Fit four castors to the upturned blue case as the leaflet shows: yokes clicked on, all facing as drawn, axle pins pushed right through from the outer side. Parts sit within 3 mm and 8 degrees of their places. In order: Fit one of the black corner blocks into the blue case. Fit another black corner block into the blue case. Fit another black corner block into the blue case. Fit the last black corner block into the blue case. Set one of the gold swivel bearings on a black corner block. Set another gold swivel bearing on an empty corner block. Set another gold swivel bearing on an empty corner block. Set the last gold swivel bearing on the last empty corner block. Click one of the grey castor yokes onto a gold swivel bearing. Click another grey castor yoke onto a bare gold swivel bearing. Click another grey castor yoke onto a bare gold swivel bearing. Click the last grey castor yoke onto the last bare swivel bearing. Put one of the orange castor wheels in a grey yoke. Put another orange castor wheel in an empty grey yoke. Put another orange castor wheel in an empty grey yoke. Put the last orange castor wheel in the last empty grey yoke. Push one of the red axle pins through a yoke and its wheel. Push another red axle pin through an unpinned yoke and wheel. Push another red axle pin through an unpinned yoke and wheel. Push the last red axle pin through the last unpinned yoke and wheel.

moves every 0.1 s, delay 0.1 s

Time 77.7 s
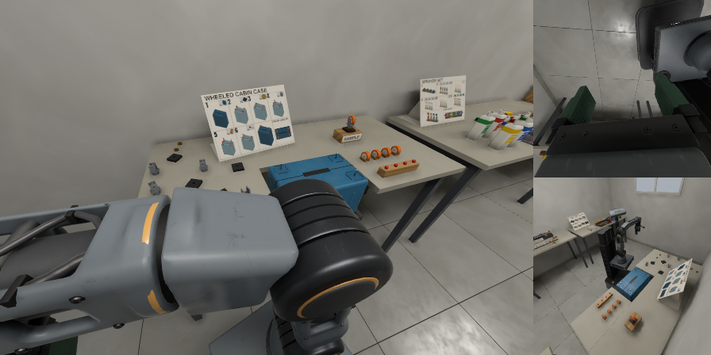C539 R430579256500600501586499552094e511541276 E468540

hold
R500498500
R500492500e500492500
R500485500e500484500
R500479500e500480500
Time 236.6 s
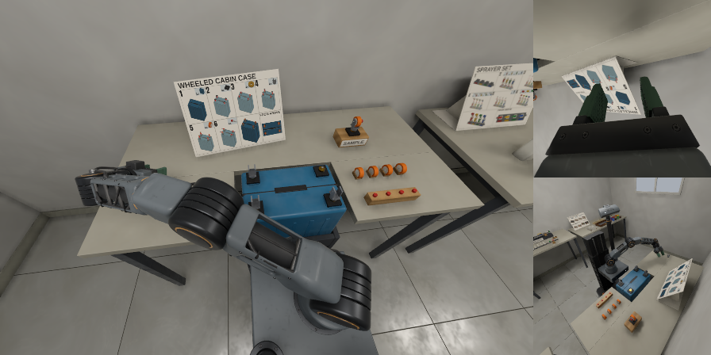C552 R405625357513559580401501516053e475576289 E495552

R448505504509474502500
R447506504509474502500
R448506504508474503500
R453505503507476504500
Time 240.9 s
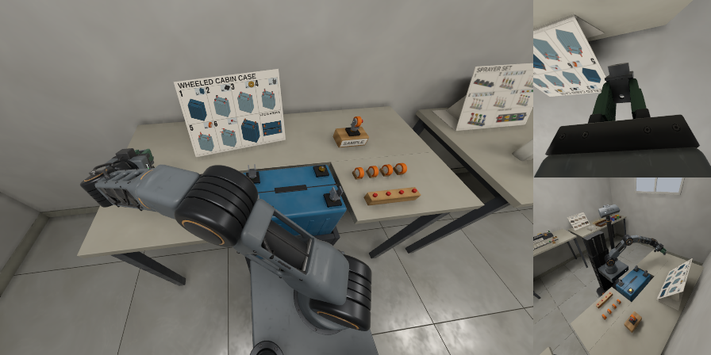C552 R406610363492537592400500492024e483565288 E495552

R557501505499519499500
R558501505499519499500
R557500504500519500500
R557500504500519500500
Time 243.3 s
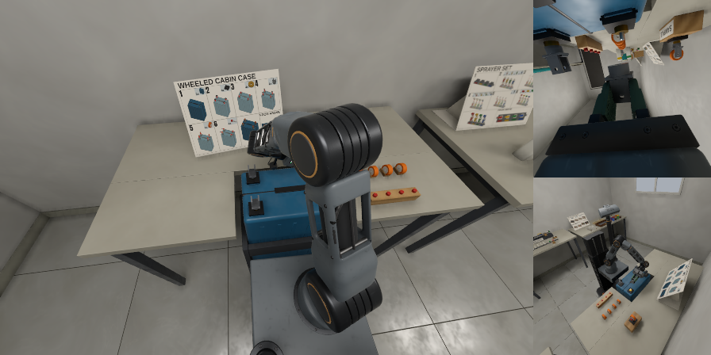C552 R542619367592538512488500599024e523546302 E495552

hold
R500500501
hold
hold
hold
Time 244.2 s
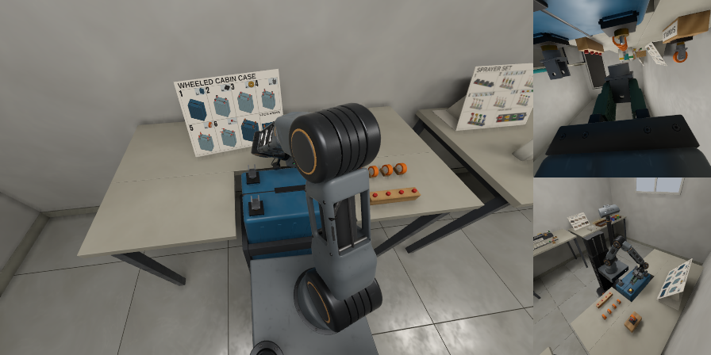C552 R546620368592538509490500600024e524547303 E495552

R528501506500505500500
R527501505500504500500
R520500504500503500500
R513499503
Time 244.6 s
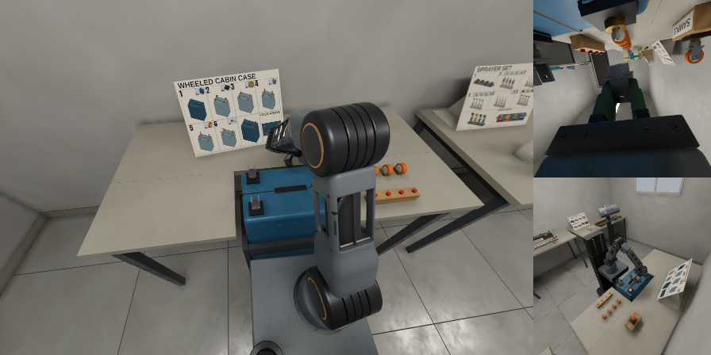C552 R558621370593538503497500600024e528548306 E495552

R506500501500501499500
R502500500
hold
hold
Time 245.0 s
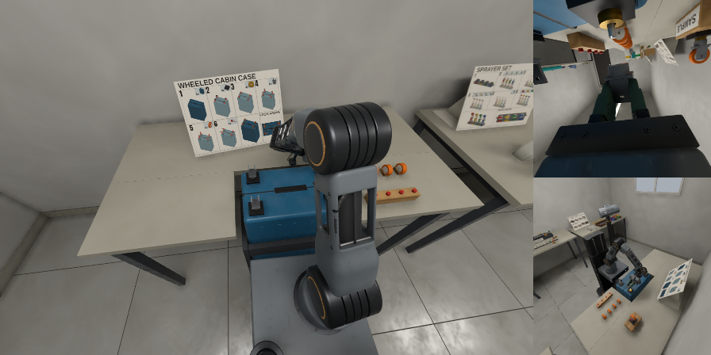C552 R560621371593537502498500600024e529548307 E495552

hold
R496503500
R492507501
R490512501500501500500
R492515501
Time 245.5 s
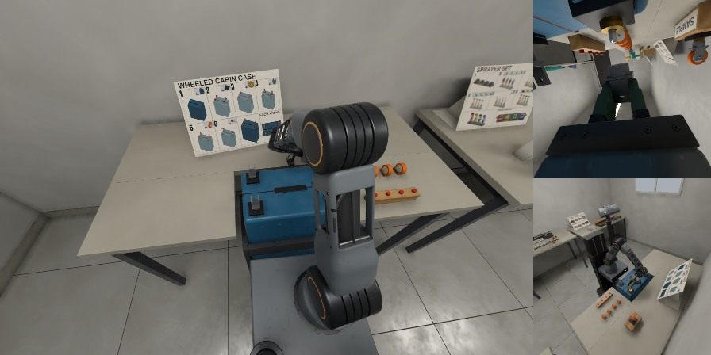C552 R558622371593537502498500600024e528549308 E495552

R495513500
R499511500
R500511500
R500511500
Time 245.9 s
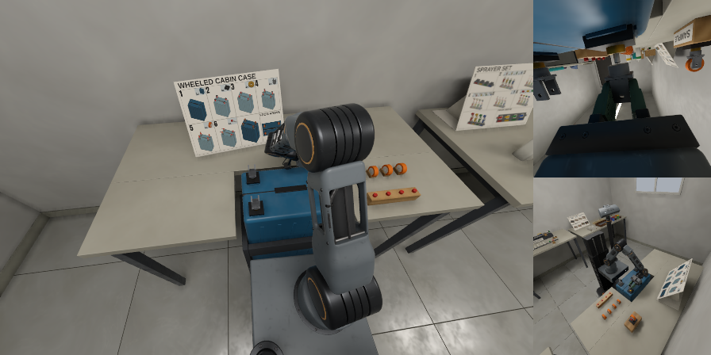C552 R556628371593537501499500600024e526552311 E495552

R500510500
R500508500
R501509500
hold
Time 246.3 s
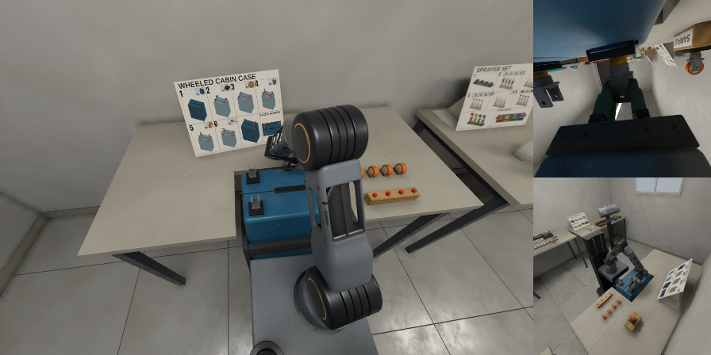C552 R556631372593536501499500600024e526553314 E495552

hold
R500506500499500502500
R500503500
R500501500
R500498500
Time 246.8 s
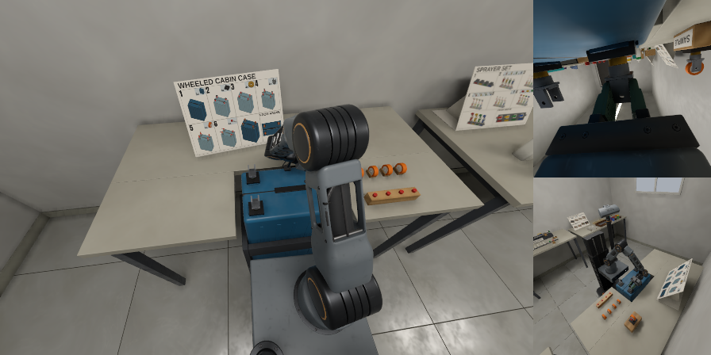C552 R556630371593537501499500600024e526553313 E495552

hold
hold
R500499500
R500500500
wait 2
R500500500500500500518
hold
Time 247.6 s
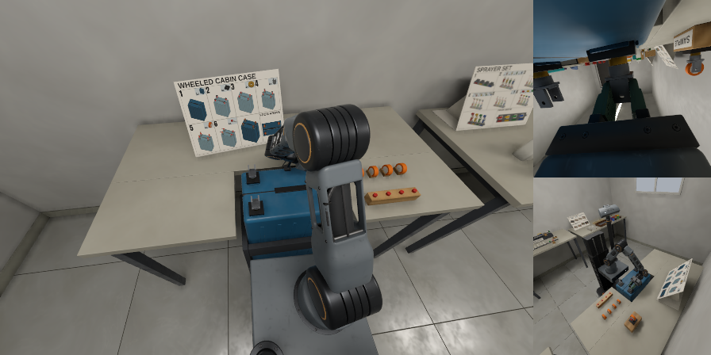C552 R556631371593537501499500600024e526553313 E495552

hold
hold
hold
hold
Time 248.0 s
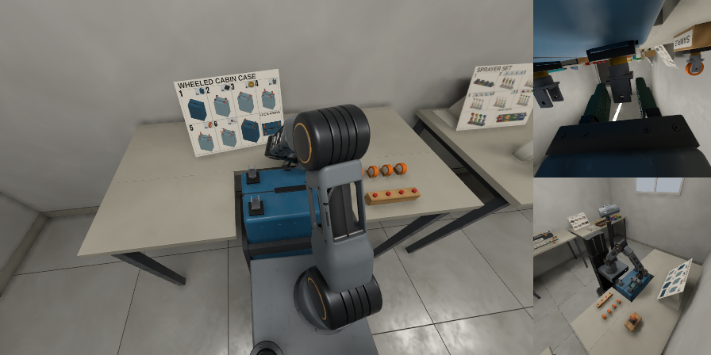C552 R556630371593537501499500600042e526553313 E495552

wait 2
R500494500
R500486500499500500494
R500480500
R502478500500501501500
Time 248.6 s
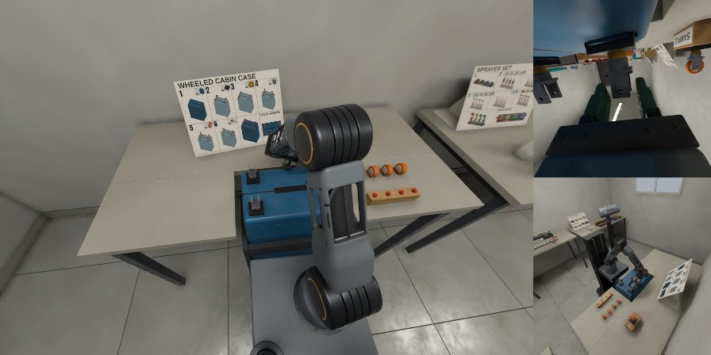C552 R556628371593537501499500600042e526552311 E495552

R511482500501505505500
R521488499501510508500
R531495499501515512500
R537499500502519515500
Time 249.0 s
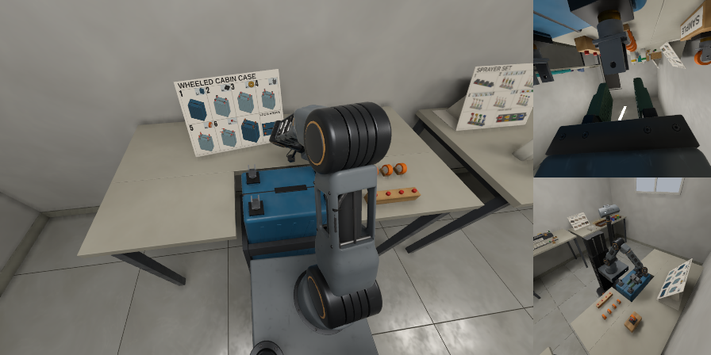C552 R561620371590544494507500600036e530548307 E495552

R540501500504521516500
R540502500505521516500
R540502500506520515500
R540502501507520515500
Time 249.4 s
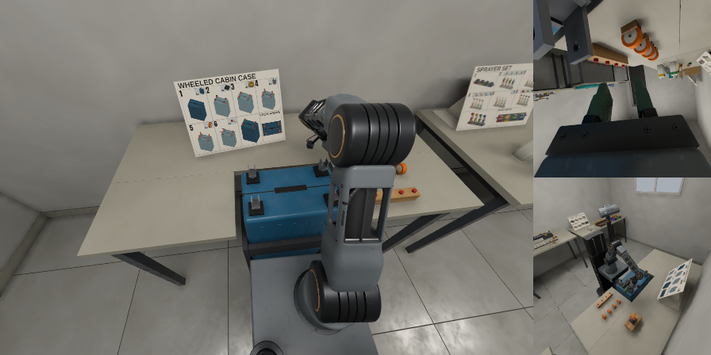C552 R578620370571564472537500593036e540549310 E495552

R539502501509520514500
R539502502510520513500
R539501502511520512500
R540502503511521512500
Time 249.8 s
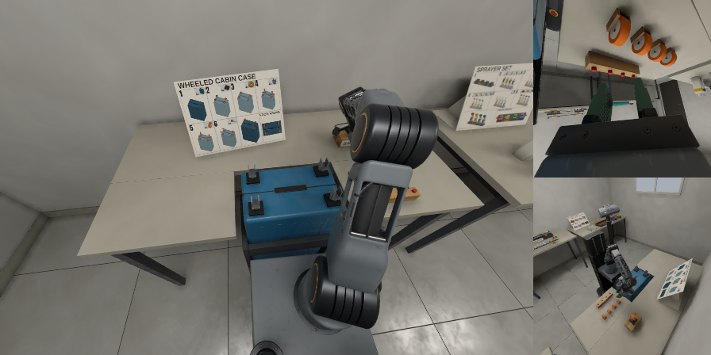C552 R595621371545582463564500577036e552552313 E495552

R540502503512521511500
R540502503514520510500
R540503504515520508500
R541505504515521507500
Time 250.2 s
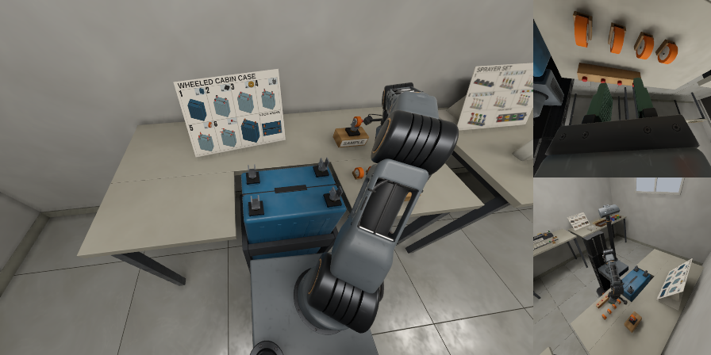C552 R613622372518594470585500553036e564558314 E495552

R541509505515521506500
R540513505515520505500
R535520504514516503500
R527525503511513502500
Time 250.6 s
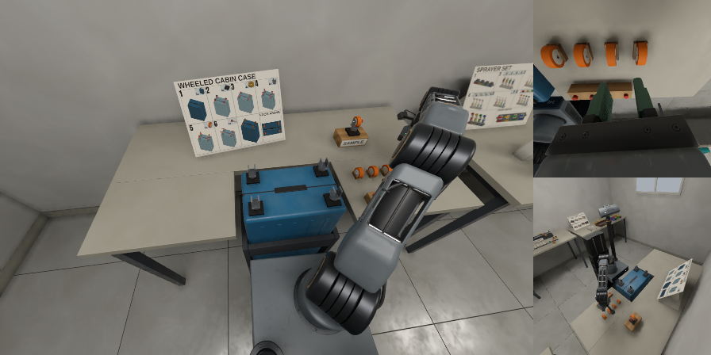C552 R631626374502599489597500524036e577565314 E495552

R515522502506508501500
R506517501
R500509501501500499500
hold
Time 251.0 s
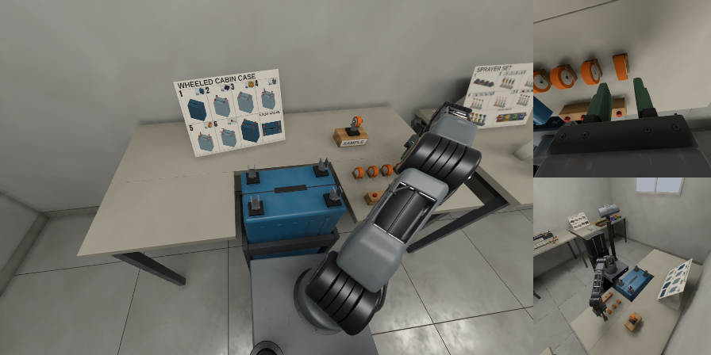C552 R639635375499600499599501511036e583570314 E495552

R500499500
hold
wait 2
R499503502
R499507505
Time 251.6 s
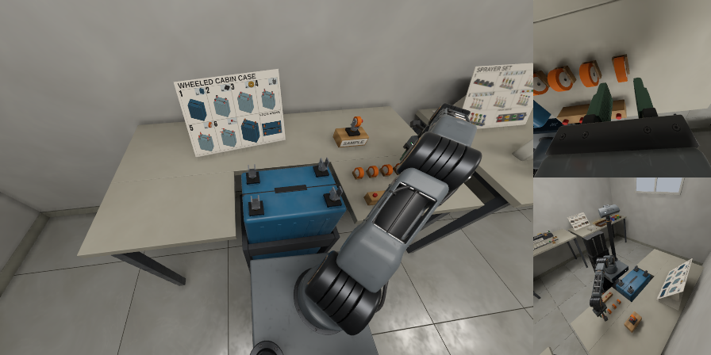C552 R639636375500600500599500512036e582570314 E495552

R500514505
R500518504500499500464
R500516502
R500510501
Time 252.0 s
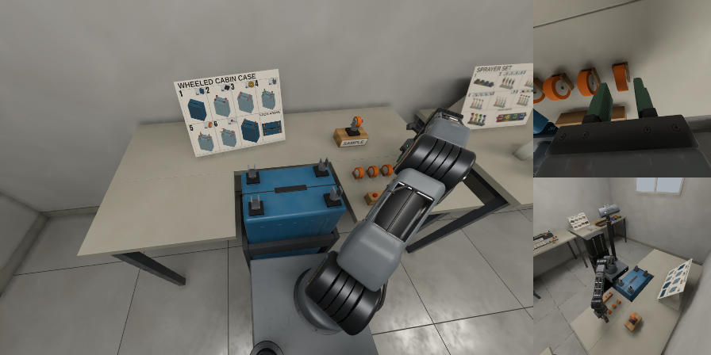C552 R639641377500600500599500512036e583572316 E495552

R500505500
hold
hold
hold
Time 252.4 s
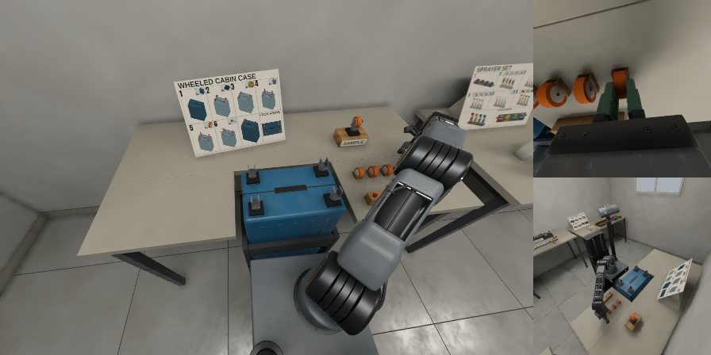C552 R639644377500600500599500512016e584573316 E495552

R500494500
R500485500
R499472500
R497462500
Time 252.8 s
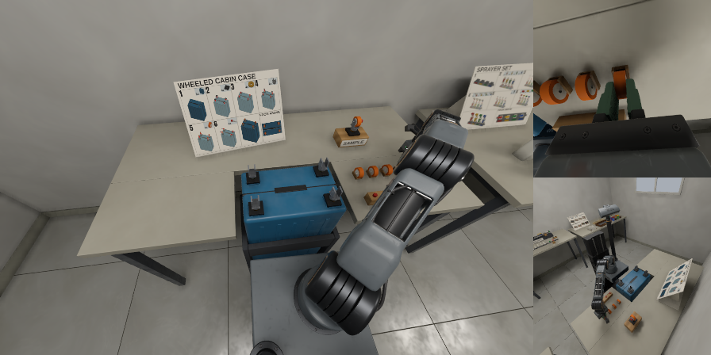C552 R639641377500600500599500512016e583573316 E495552

R493457500
R487457500
R476461499
R466467498
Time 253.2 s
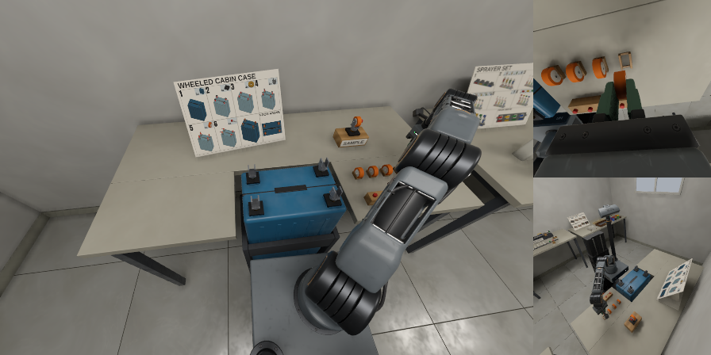C552 R635623377500600500599500512016e580567313 E495552

R456480498
R450491498
R446497498
R445499498500501501500
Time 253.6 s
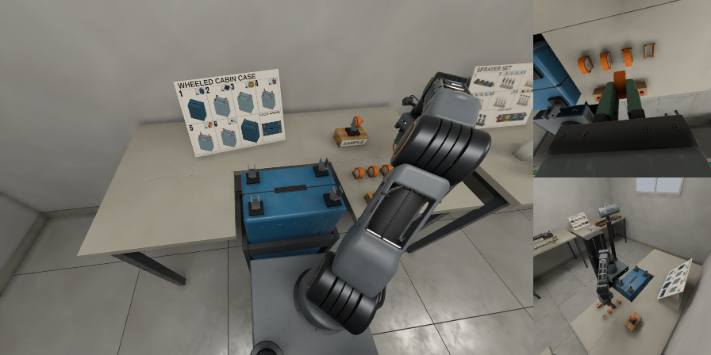C552 R617614376501600500599499512016e568555308 E495552

R445500498
R446500498
R446500498
R446500498
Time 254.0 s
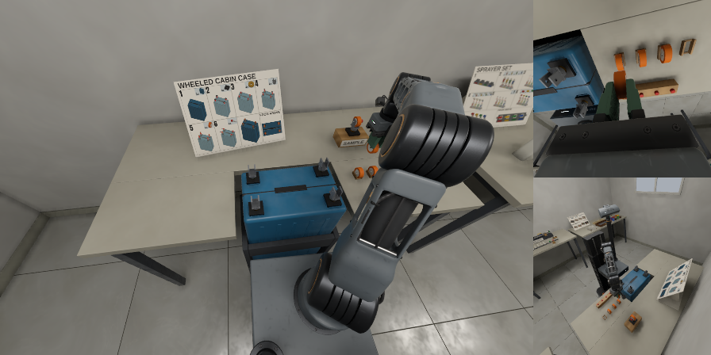C552 R590614375500600500599500511016e554545300 E495552

R445499498
R446499498
R450500499
R456500499
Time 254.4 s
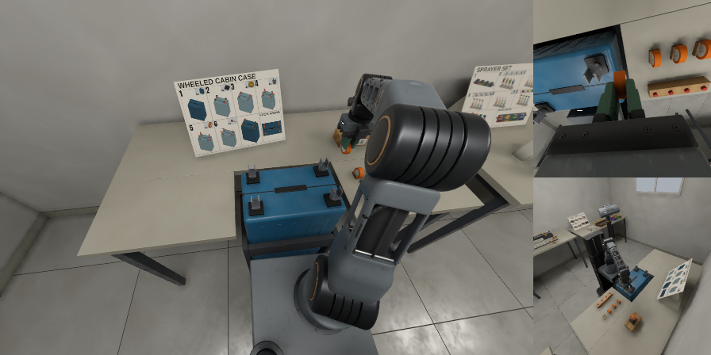C552 R569614375500600500599499512016e547542296 E495552

R467500499
R480499499
R492500500
hold
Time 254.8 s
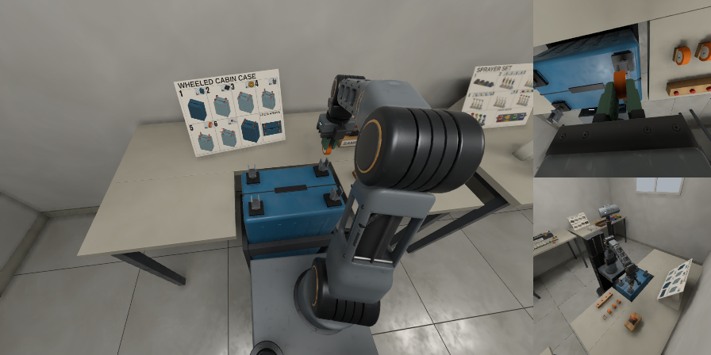C552 R554613374500600500599500512016e543541293 E495552

R500500501
hold
hold
R502502497
R503505494500501500500
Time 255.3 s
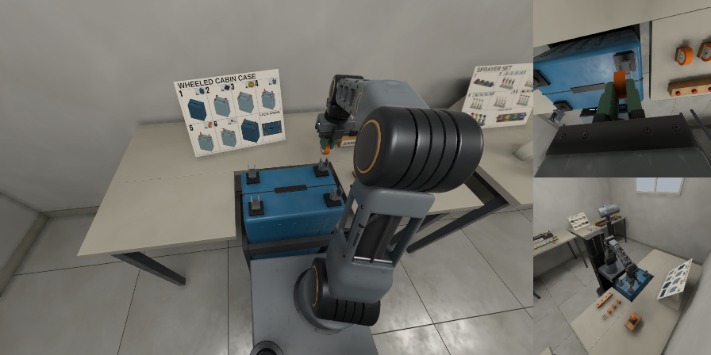C552 R553614374500600500599500512016e543541293 E495552

R504508492
R504511493
R503511496
R501511499
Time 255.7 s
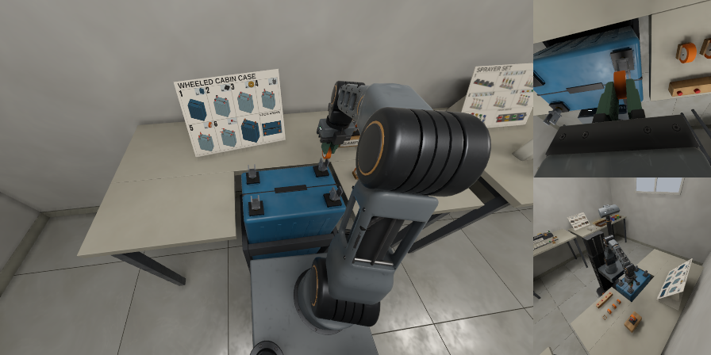C552 R555617371500600500599500511016e543541292 E495552

R500513500
R500515500
R500517500
R500517499
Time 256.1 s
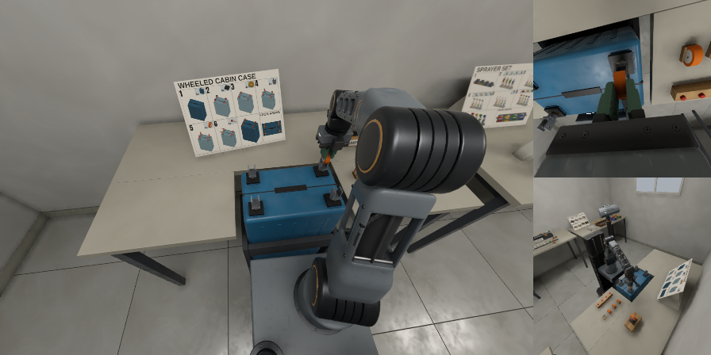C552 R555623371500600500599500511016e543541294 E495552

R500514500
R500510500
R500508500
hold
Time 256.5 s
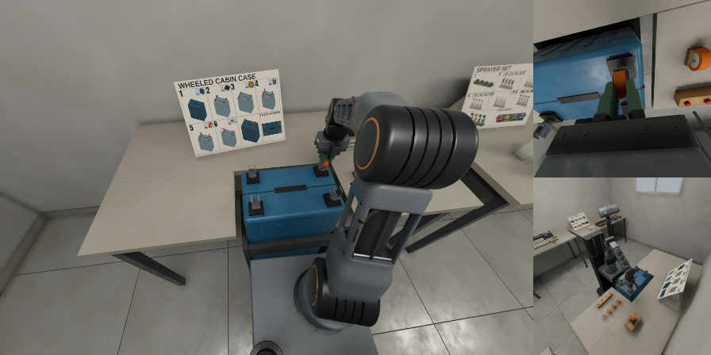C552 R555628371500600501599500511016e544542296 E495552

hold
R500504500
R500500500499501500518
R500499500
hold
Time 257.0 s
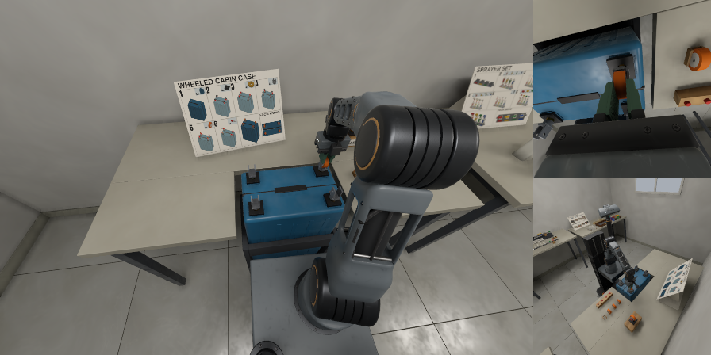C552 R555627371500600500599500510016e543542295 E495552

hold
hold
hold
hold
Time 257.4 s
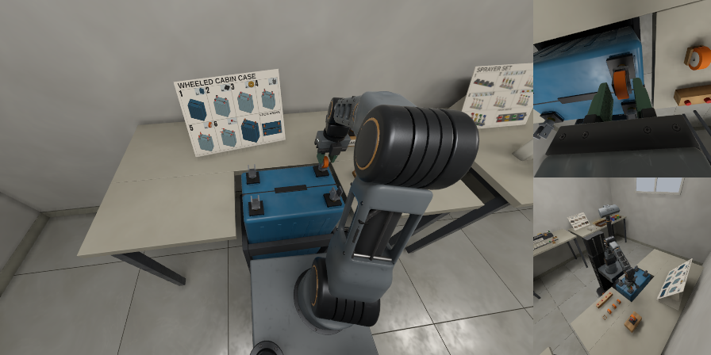C552 R555627371500600500600500510034e543542295 E495552

hold
R500494500
R501488500
R507485500500499500503
R517486501
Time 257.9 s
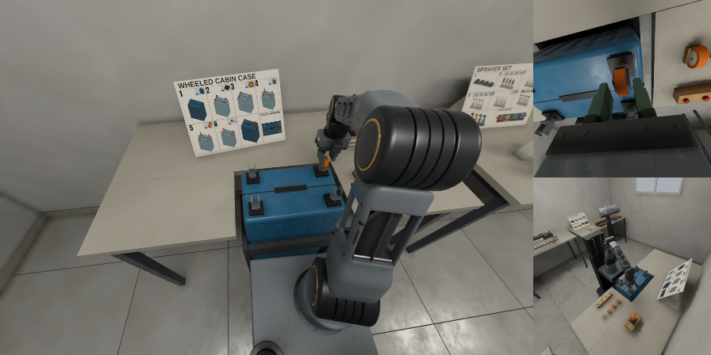C552 R556624371500600500599500510034e544541294 E495552

R531490502
R543494503
R549498503
R551500502
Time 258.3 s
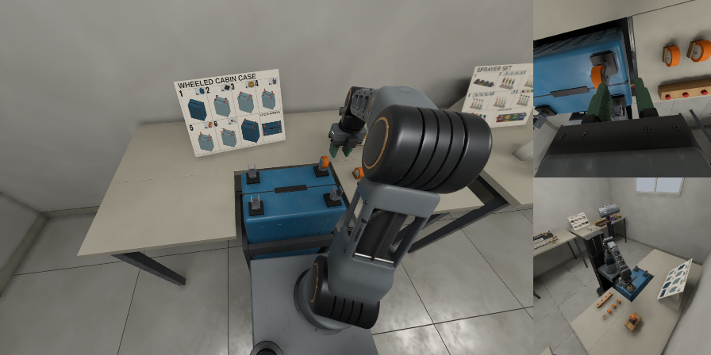C552 R571620372500600500599500511037e549543296 E495552

R552503502500499500500
R552506503
R551511503
R547517503500500499500
